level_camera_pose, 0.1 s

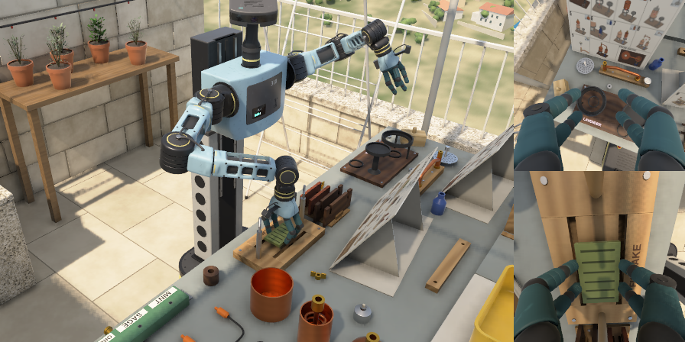R 101 956 1193, 0 100 1, -75 -1 66, 51, tips 19 -34 130, 19 33 131, -19 34 131, -19 -33 131. L 541 685 1720, 53 83 -16, -35 5 -93, 49, tips 19 33 131, 19 -33 131, -19 -33 131, -19 33 131. Base. Camera 1008, 1 53 85, 100 -3 0
R525739548500600501425499566051t500500500i500500500m500500500r500500500 L635671680553583484465505407049t500500500i500500500m500500500r500500500 B500500500

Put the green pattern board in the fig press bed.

R525740548500600501425499566036t500517497i500472492m500471492r500528492 L635671680553583484465505407050t500501500
